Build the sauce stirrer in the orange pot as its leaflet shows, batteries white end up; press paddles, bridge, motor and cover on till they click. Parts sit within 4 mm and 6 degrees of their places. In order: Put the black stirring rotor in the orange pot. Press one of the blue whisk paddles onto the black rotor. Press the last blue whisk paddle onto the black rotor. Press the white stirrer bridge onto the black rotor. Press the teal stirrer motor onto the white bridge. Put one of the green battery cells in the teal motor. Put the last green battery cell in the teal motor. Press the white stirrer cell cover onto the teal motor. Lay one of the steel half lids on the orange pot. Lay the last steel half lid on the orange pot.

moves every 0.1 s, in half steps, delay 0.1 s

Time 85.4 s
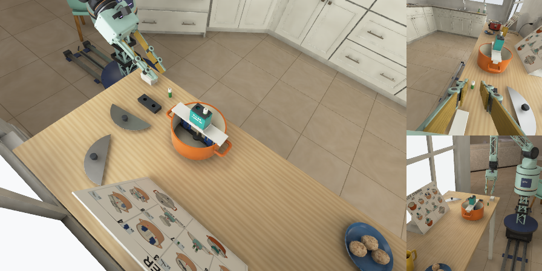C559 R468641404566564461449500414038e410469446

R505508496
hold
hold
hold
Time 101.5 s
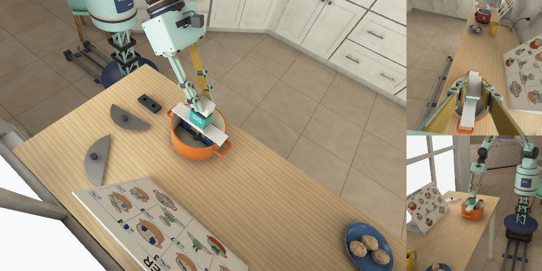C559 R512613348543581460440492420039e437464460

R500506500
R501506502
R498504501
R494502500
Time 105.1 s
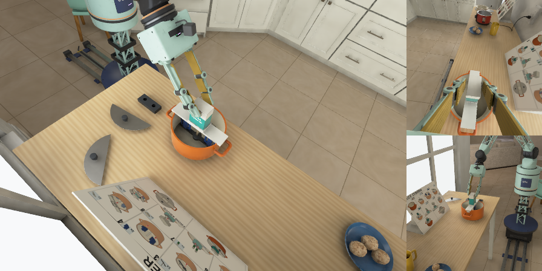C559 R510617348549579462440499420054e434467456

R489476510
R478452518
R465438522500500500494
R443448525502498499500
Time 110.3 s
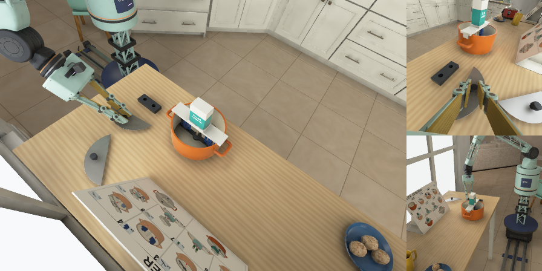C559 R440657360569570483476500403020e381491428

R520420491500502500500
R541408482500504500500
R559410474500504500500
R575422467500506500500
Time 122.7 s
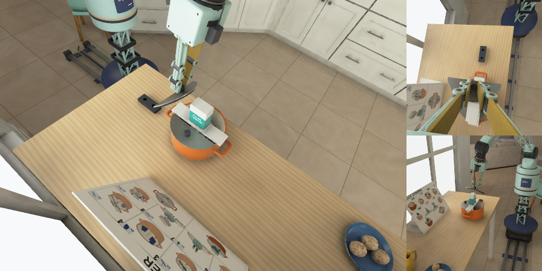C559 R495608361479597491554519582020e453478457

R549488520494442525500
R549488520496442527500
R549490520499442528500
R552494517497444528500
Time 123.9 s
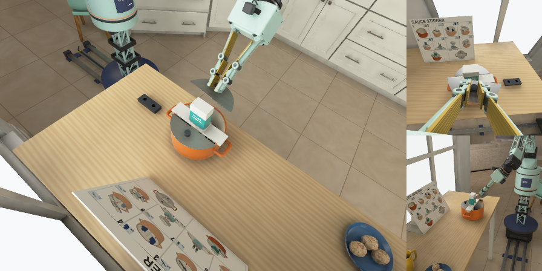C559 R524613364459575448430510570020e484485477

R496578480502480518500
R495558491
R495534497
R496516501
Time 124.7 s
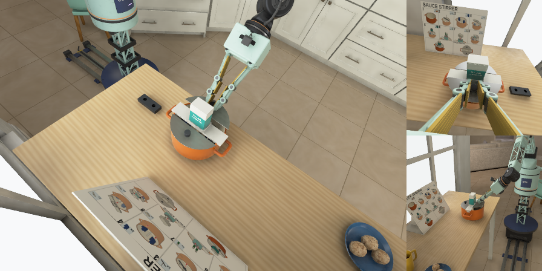C559 R523628361457571444421501561020e489498473

R498508501
R496516499
R497522499
R500522500
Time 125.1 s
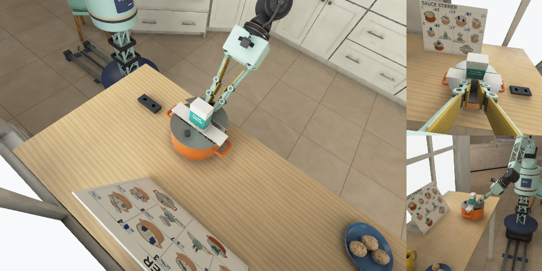C559 R523631361457571444421500561020e489500472

R501518502
R500514500
R500512500
R500510500
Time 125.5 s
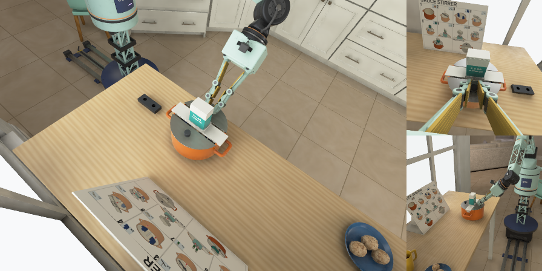C559 R523634361457571444421501561020e490502471

hold
hold
hold
R500500500502500499513
hold
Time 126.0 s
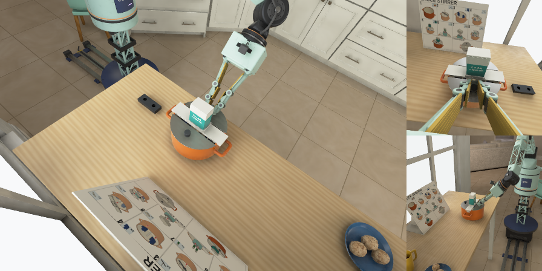C559 R523635361457571444421500561020e490502471

R500500500500500500500
hold
R501496504
R505484509
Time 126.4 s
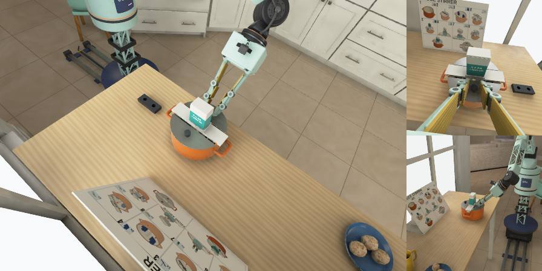C559 R523635361457571444421500561033e490502471

R511462515
R520438523
R524416528
R523400530
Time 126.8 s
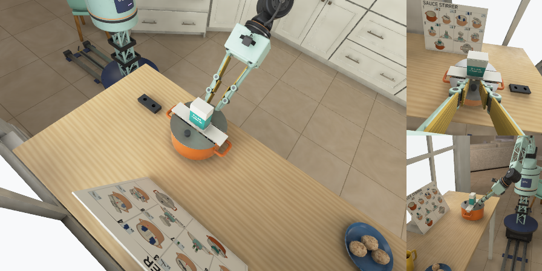C559 R526626365458571444420501561033e490494476

R519402525
R514414518
R510436511
R506458506
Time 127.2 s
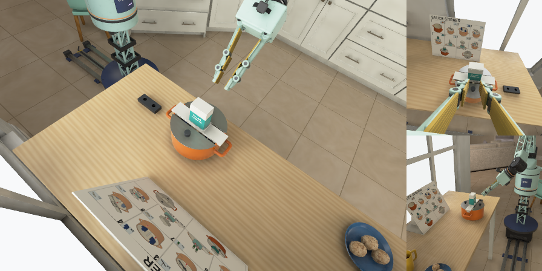C559 R529608369458571444420501560033e488485481

R503478503
hold
R500498500
hold
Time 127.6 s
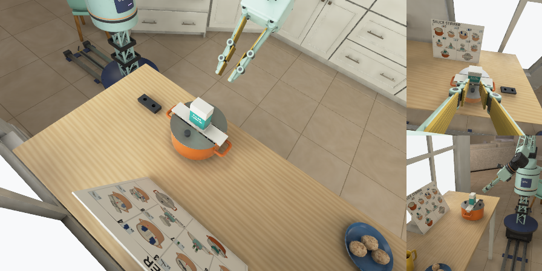C559 R530602370458572444421500561033e487483483

hold
hold
hold
hold
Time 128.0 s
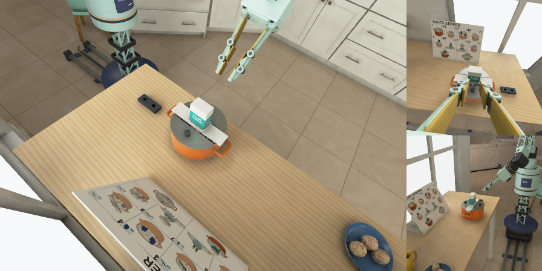C559 R530602370457571444421500561033e487483483

hold
hold
hold
hold
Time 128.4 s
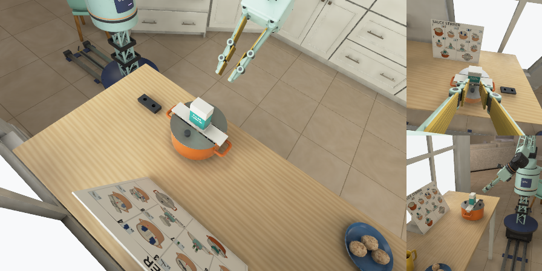C559 R530602370457571444421500561033e487483483

done
